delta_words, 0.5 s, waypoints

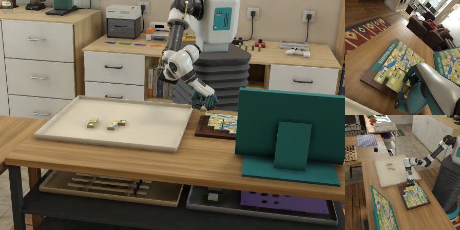R 146 653 1801, 0 100 0, 98 0 -20, 13, tips 18 27 107, 17 65 108, 6 45 63, -10 43 55, -22 42 51. Base. Camera 708, 1 35 94, 100 -3 0

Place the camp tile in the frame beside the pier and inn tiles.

R right 6 down 18 away 1 tipaway 2 ccw 2 tipleft 1 close 13t501509495i502489495m500500500r500500500l500500500 B500500500
